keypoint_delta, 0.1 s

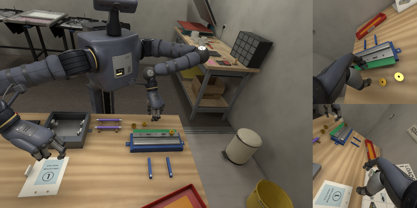R -281 470 296, 0 100 0, 100 0 -8, 62, tips 15 8 125, 24 86 125, 6 86 125, -10 40 66, -22 39 60. L 51 571 620, 0 100 -1, -48 1 88, 35, tips 15 -22 124, 24 -72 125, 6 -72 125, -10 -41 66, -21 -39 60. Base. Camera 670, 8 61 78, 99 -13 0

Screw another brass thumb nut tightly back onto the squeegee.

R500500500495500500504500499t500500500i500500500m500500500r500500500l500500500 L472516515491500502511501505t500500500i500501500r500500500l500500500 B500500500
